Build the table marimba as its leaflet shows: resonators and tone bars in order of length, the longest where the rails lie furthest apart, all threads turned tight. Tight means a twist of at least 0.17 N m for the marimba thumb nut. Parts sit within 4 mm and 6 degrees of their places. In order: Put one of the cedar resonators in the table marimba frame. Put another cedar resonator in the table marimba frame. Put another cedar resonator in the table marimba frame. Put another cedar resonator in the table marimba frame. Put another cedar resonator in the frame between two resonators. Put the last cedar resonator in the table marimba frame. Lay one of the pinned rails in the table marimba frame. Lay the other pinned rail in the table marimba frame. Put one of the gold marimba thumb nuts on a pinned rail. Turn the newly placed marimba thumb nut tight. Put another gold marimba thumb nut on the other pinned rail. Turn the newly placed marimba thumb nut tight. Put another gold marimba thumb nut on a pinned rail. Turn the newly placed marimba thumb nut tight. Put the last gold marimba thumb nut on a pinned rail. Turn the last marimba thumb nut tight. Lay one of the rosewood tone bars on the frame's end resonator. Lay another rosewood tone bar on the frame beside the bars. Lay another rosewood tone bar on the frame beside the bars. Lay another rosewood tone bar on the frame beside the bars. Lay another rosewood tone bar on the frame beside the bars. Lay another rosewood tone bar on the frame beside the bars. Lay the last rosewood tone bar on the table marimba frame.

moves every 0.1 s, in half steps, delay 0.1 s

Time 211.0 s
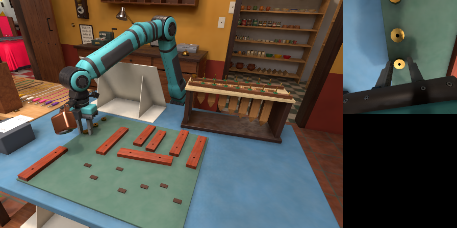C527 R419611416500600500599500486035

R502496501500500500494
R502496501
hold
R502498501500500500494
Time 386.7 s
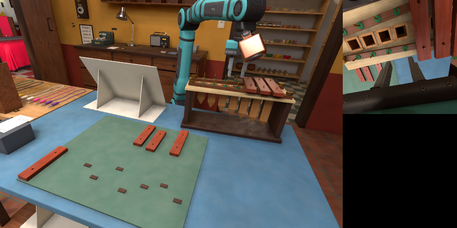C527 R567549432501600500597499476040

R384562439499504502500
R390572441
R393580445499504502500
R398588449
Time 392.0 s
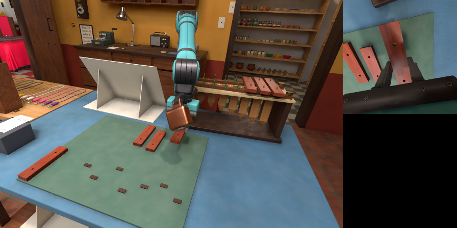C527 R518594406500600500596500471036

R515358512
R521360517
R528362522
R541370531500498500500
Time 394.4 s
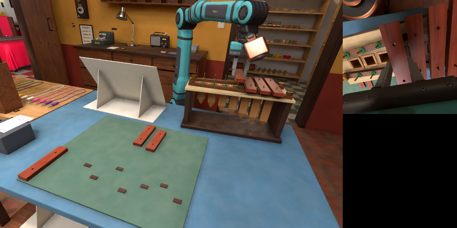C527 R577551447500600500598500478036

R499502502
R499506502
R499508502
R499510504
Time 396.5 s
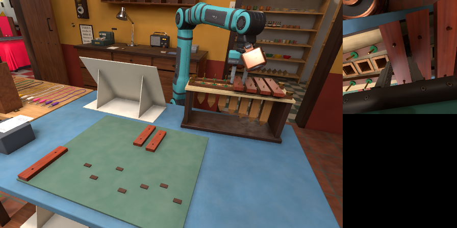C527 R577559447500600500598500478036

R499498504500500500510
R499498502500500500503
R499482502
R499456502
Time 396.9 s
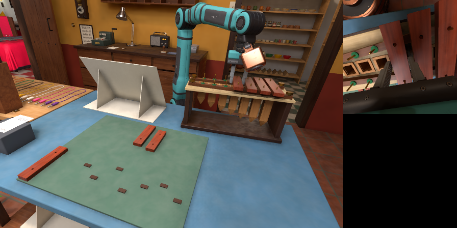C527 R577559447500600500598500478039

R479436494498500499500
R442434477
R405450458496500499510
R379476446496502499500
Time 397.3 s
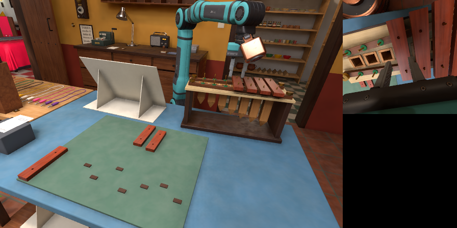C527 R573550445500600499598500478039

R368498442
R365512438496502500500
R363520438496502500500
R364524436496502500500
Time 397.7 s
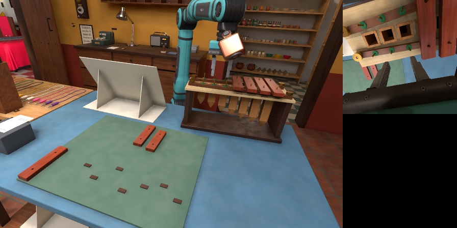C527 R552550436501600498597498477049

R363526438496502500500
R365528438
R365532440495502502500
R365534440
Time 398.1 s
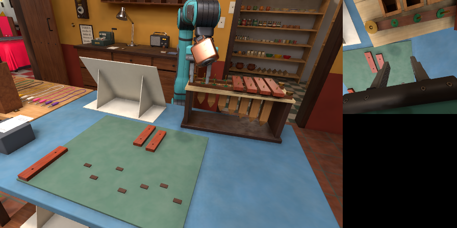C527 R531554425502600496597497476049

R366536443495502502500
R365540445497502503500
R364540446495502502500
R366542447496502505500
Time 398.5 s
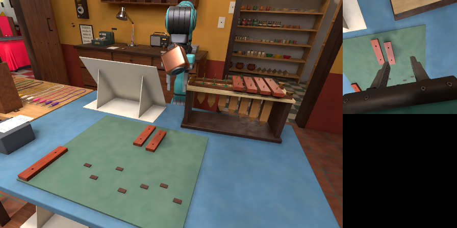C527 R509560416501600494597497475049

R366544447494502504500
R369546446
R367548445495502502500
R369548446497502503500
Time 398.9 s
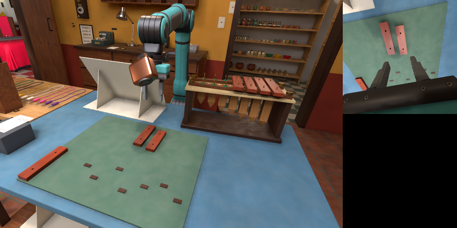C527 R487568407500600491597498474049

R369552446497502503500
R371552445496502505500
R369552444494502504500
R372550443
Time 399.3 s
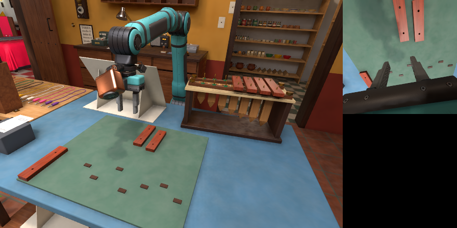C527 R466576398499599490596498473049

R372550443495502502500
R372550443497502503500
R371552445497504503500
R374550444496504505500
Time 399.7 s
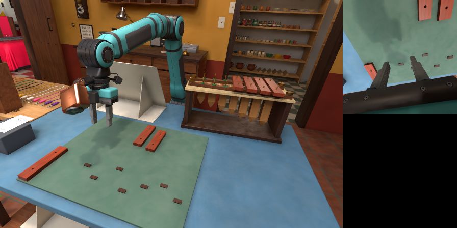C527 R445585389498599488596498472049

R374550444
R374548444494502504500
R374552444
R375556446495502502500
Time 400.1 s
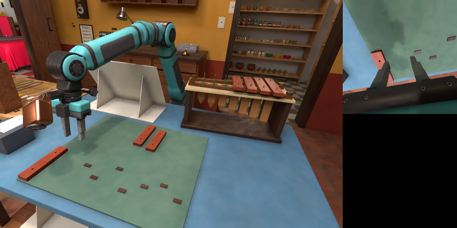C527 R424593380497599486596499471049

R390560452497502503500
R411562463497502503500
R443550475
R470530488
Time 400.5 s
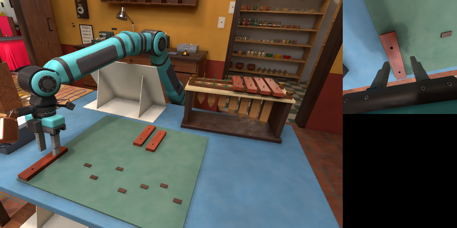C527 R406603372496599484595499470049

hold
hold
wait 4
R506496502
hold
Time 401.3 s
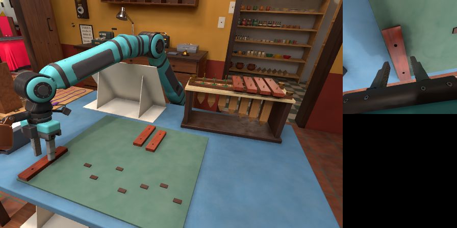C527 R404606371495599483595500470049

hold
hold
hold
R499506502
R499514502
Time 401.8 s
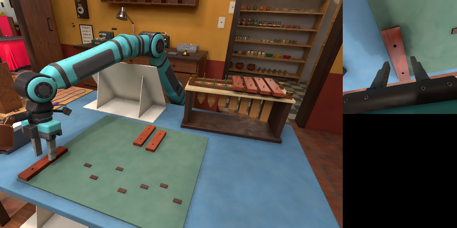C527 R404606371495598483595500470049

R499522502
R500522500
R502518501
R502512501
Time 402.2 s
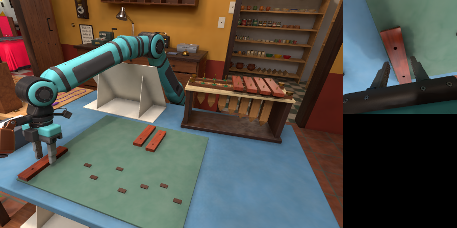C527 R404610371495599484595500470049

hold
R501500503
hold
R501496503500500500496
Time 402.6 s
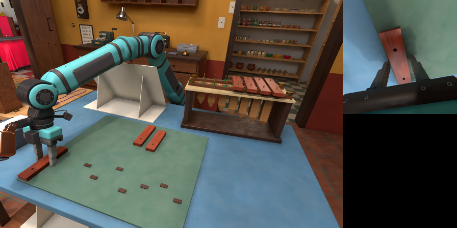C527 R404611371495598483595500470049

hold
R502496501500500500496
hold
R502496501500500500496
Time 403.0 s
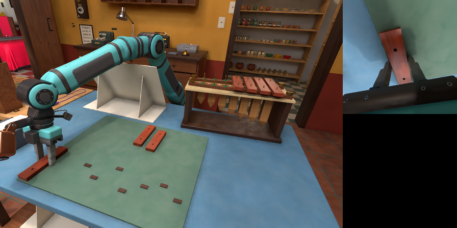C527 R404611371495599484595500470040

R501496503
R501496503500500500496
hold
R501496503499500502496
R502496501499500502505
hold
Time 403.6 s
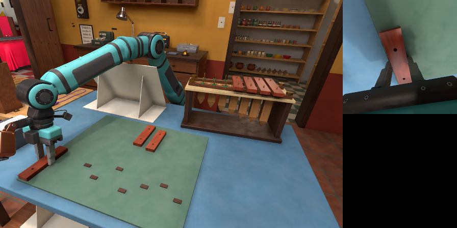C527 R404611371495599484595500470036

hold
R503470503
R509442506
R530410516
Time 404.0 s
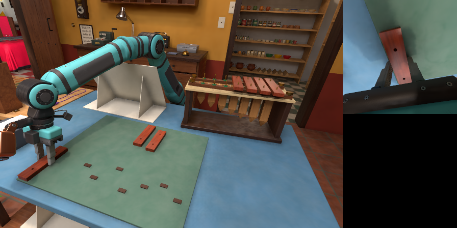C527 R404611371495599484595500470035

R557396529
R584398544500498500500
R600406552
R609416556501498498500
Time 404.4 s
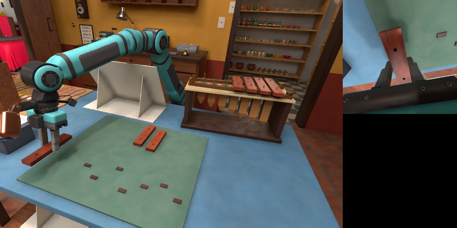C527 R411596374494598483595500470035

R615422558501498498500
R615424558
R617424559501498498500
R617424559503498499500
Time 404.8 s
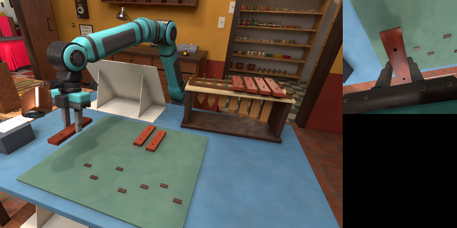C527 R429584383495598483596500471035

R617426557
R617430557
R620432556500498500500
R621434558500496500500
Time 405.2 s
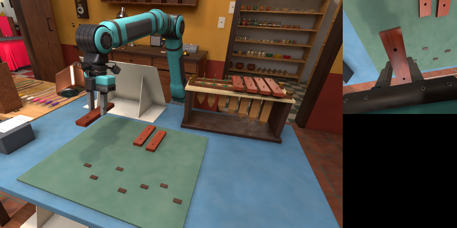C527 R447572392495599484596500472035

R624436557
R625440560
R625444560501498498500
R627448561
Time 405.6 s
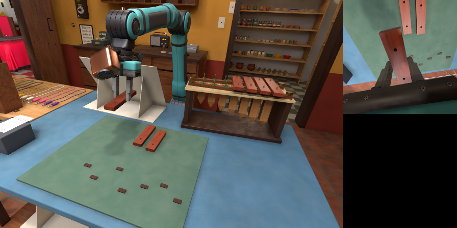C527 R467562401495599484596501473035

R627452561501498498500
R628456563
R629460566500498500500
R628464568
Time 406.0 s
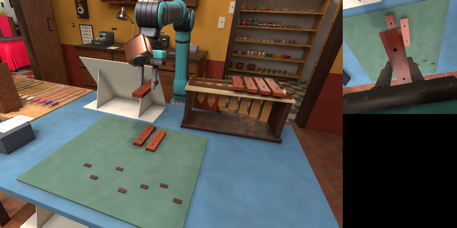C527 R487555410496599484597500474035

R627468570500498500500
R627472570501498498500
R627474571
R627478570499498497500
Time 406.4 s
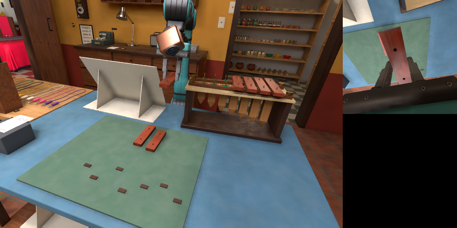C527 R508550421495599484597501475035

R628482572
R629486570
R629488570500498500500
R630492568500496500500
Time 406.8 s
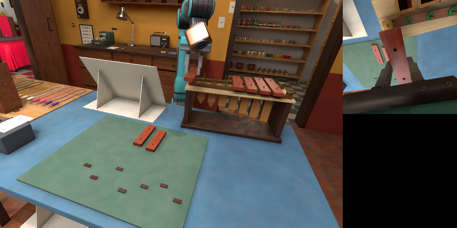C527 R529547432496599484597500476035

R630494568
R630498568
R627504565
R607516555501498498500
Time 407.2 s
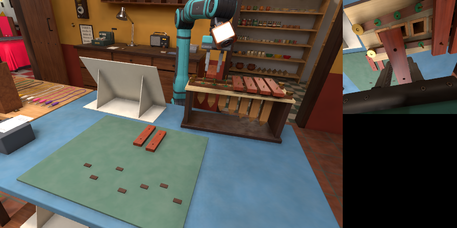C527 R550546443495598483597501477035

R585528542
R550526526
hold
hold
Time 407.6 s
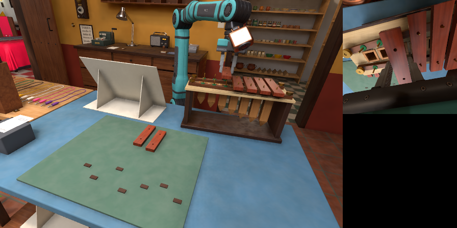C527 R565550450495599484598501478035

hold
R499498502
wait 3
R497498501
hold
hold
R497502503
R499506504
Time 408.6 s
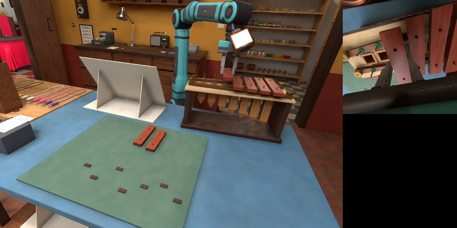C527 R566551451496599484598500478035

R499510504
R499510504
R499510502
R499510502
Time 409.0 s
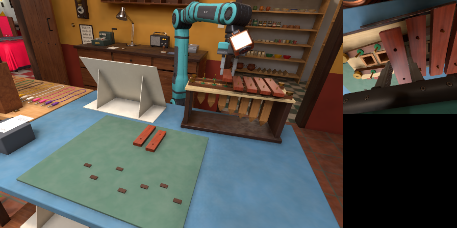C527 R566552451496599484598500478035

R499516502
R499522502
R499526502
R499524502
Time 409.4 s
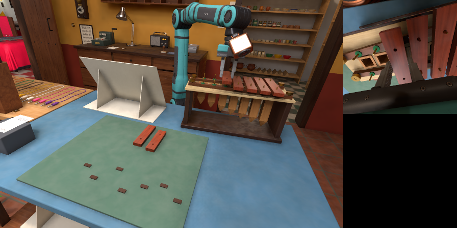C527 R566555451496599484598500478035

R499518502
R499512504
hold
hold
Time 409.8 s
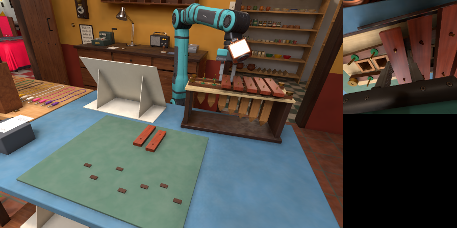C527 R566559451496599484598500478035

hold
R499500502500500500510
R499500502500500500503
R499494502
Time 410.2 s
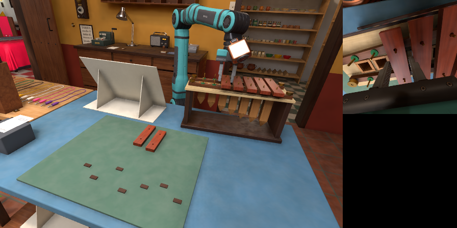C527 R566559451496599484598500478041

R500472500
R494444500
R466428489504500500500
R434430476511502500510
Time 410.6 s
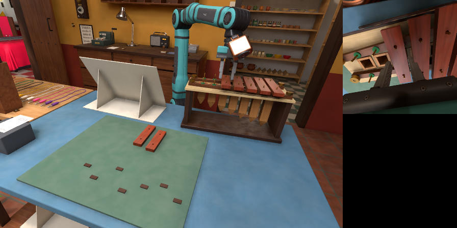C527 R565555451496599484598500478038

R401452461517504500500
R384476452522504500500
R374500448523504501500
R372514449523504501500
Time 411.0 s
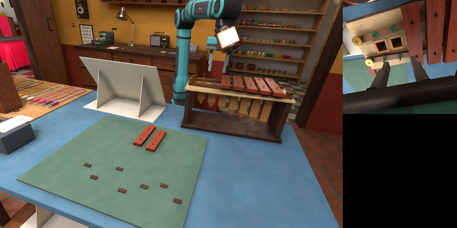C527 R550547445497600493597502477048

R372528449522506500500
R373538450522506500500
R377548452520506497500
R381558453520504497500
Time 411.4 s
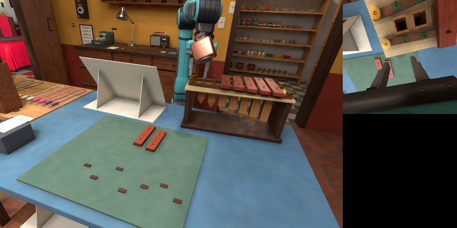C527 R530552436497600506597504474048

R385566455519504495500
R388574458517504494500
R393580460517504494500
R396584463516504493500
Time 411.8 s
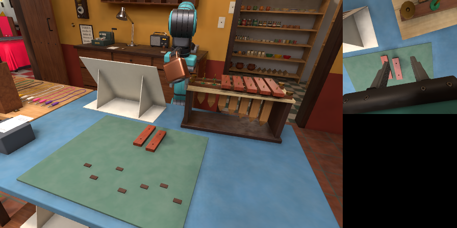C527 R511563429501599516596503472048

R403588464516504493500
R406592465516504493500
R411598465514502493500
R416604467513502494500
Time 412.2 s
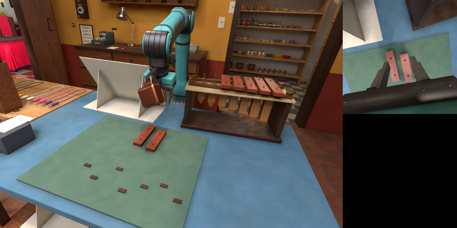C527 R495577422506597525595502470048

R426612471511502494500
R439616476510502495500
R457610483
R473592492
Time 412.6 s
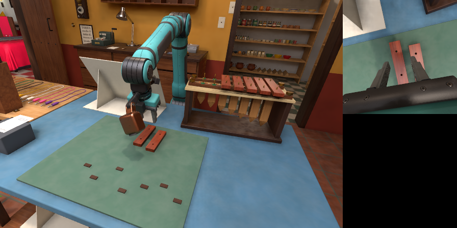C527 R483596417510594532595500469048

R488560497500500500500
hold
hold
hold
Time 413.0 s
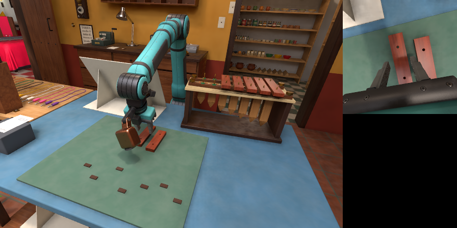C527 R481606417511594532595500469048

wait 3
R504498501
R504496501
hold
hold
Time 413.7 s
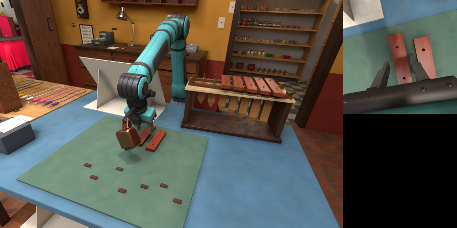C527 R481606417511594532595500469048

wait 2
R502508501
R502518501
R502524501
R502524501
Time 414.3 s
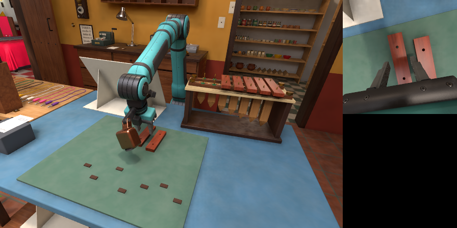C527 R481607417511594532595500469048

R502516501
R501512503
hold
hold
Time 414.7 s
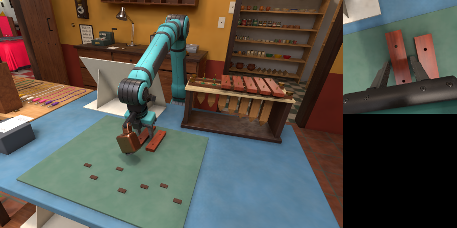C527 R481611416511594532595500469048

hold
R502498501500500500496
hold
R502498501500500500496
